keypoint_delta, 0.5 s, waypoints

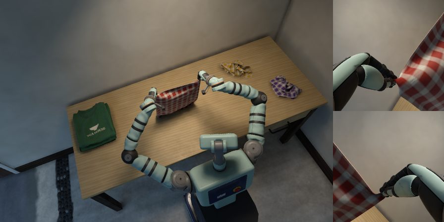R 98 1197 931, -21 89 40, -42 -45 79, 0, tips 10 39 105, 18 40 105, 3 42 107. L -179 1197 822, 2 91 41, -4 41 -91, 0, tips 11 -38 104, 19 -42 105, 4 -37 105. Base. Camera 2394, -8 86 50, 100 9 0

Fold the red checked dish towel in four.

R513541464514509475513514477t506532483i496480489m502486492 L519542464501507474502511475t506473485i496522488m501509494 B500500500
